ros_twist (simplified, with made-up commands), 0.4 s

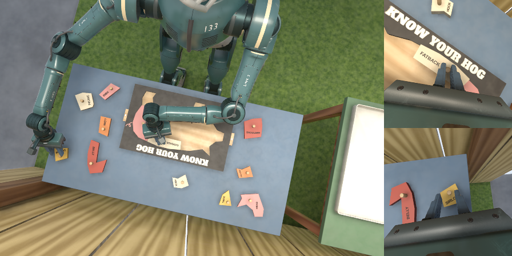R 646 -476 61, 55 7 -83, 14 -99 1, 32. L 498 -47 56, 47 19 -86, 39 -92 0, 12. Base. Camera 500 84 1245, -8 -1 -100, -23 97 1

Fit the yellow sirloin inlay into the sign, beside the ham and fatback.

right_twist: {linear: {x: 0.025, y: -0.001, z: -0.054}, angular: {x: 0.00, y: -0.01, z: 0.00}}
right_gripper: {position: 0.032}
left_twist: {linear: {x: -0.007, y: 0.001, z: -0.018}, angular: {x: 0.00, y: 0.00, z: 0.00}}
left_gripper: {position: 0.006}
cmd_vel: {linear: {x: 0.000, y: 0.000}, angular: {z: 0.000}}
